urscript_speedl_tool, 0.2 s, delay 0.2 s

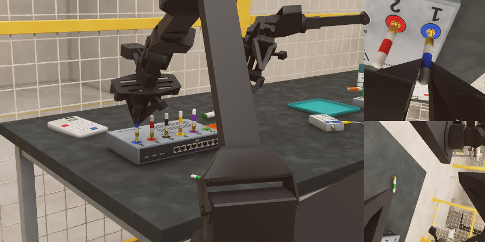R 167 183 1053, -17 48 -86, 14 -85 -50, 66. L -96 277 1039, -27 86 44, -85 0 -53, 8. Camera 376, 0 26 97, 100 -2 0

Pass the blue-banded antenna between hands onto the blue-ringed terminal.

speedl(in_tool([0.000, 0.000, 0.000, 0.00, 0.00, 0.00]), a=5) # right
rq_move(1) # right
speedl(in_tool([0.001, -0.001, 0.014, 0.00, -0.03, -0.01]), a=5) # left
rq_move(255) # left
